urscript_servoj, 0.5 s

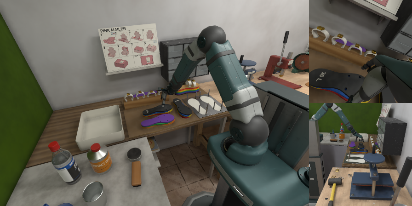R joints 83 35 110 -5 29, 165 -586 1009, 30 -8 -95, -27 -96 -1, 69, tips 15 -11 124, 16 104 124, 6 44 75. Torso joints 731. Base. Camera 458 266 1581, -22 -81 -54, -95 30 -6
servoj([1.4425, 0.6102, 1.9170, -0.0891, 0.5057])
rq_move(71)
set_thumb([0.015, -0.011, 0.124])
set_index([0.016, 0.104, 0.124])
set_middle([0.006, 0.044, 0.075])
set_torso([0.731])
set_base([0.000, 0.000, 0.0000])

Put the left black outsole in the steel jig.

servoj([1.4440, 0.6620, 1.8318, -0.0616, 0.5029])
rq_move(72)
set_thumb([0.015, -0.010, 0.124])
set_index([0.016, 0.103, 0.125])
set_middle([0.006, 0.044, 0.074])
set_base([0.000, 0.000, 0.0003])
